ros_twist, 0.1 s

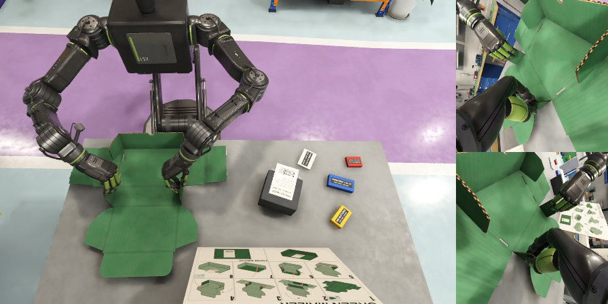R 614 -127 857, 39 -11 -92, 6 99 -9, 0, tips 15 40 124, 21 52 124, 4 53 125, -13 52 122, -28 51 109. L 617 110 860, 39 11 -91, -3 99 11, 0, tips 14 -39 124, 19 -52 125, 4 -52 125, -13 -51 122, -28 -49 109. Base. Camera 922 244 1657, -46 3 -89, 5 100 2

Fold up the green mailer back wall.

right_twist: {linear: {x: -0.042, y: 0.002, z: -0.002}, angular: {x: 0.00, y: -0.70, z: -0.01}}
right_gripper: {position: 0.000}
right_thumb: {thumb_x: 0.000, thumb_y: 0.000, thumb_z: 0.000}
right_index: {index_x: 0.000, index_y: 0.000, index_z: 0.000}
right_middle: {middle_x: 0.000, middle_y: 0.000, middle_z: 0.000}
right_ring: {ring_x: 0.005, ring_y: -0.025, ring_z: -0.018}
right_little: {little_x: 0.000, little_y: 0.000, little_z: 0.000}
left_twist: {linear: {x: -0.045, y: -0.002, z: 0.007}, angular: {x: -0.07, y: -0.69, z: -0.03}}
left_gripper: {position: 0.000}
left_thumb: {thumb_x: 0.000, thumb_y: 0.000, thumb_z: 0.000}
left_index: {index_x: 0.000, index_y: 0.000, index_z: 0.000}
left_middle: {middle_x: 0.000, middle_y: 0.000, middle_z: 0.000}
left_ring: {ring_x: 0.000, ring_y: 0.000, ring_z: 0.000}
left_little: {little_x: 0.000, little_y: 0.000, little_z: 0.000}
cmd_vel: {linear: {x: 0.000, y: 0.000}, angular: {z: 0.00}}
